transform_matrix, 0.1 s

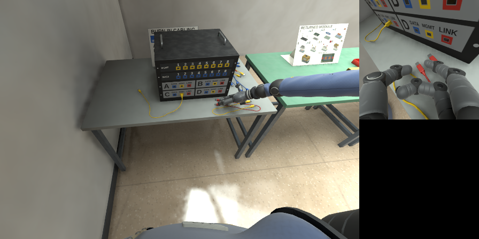R 862 -397 838, 43 62 -65, 59 -74 -32, 3, tips 0 -28 169, 15 20 178, -15 -25 119. Base. Head -7 49. Camera 133 -19 1564, 64 -8 -76, -13 -99 -1
matrix: 0.678 0.594 0.433 0.862 0.249 -0.740 0.625 -0.397 0.692 -0.316 -0.650 0.838; gripper: 0.003; thumb: 0.000 -0.028 0.169; index: 0.015 0.020 0.178; middle: -0.015 -0.025 0.119
base: 0.000 0.000 0.000
head: -0.126 0.862

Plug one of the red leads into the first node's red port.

matrix: 0.681 0.589 0.436 0.859 0.243 -0.743 0.624 -0.398 0.691 -0.319 -0.649 0.822; thumb: 0.000 -0.028 0.170
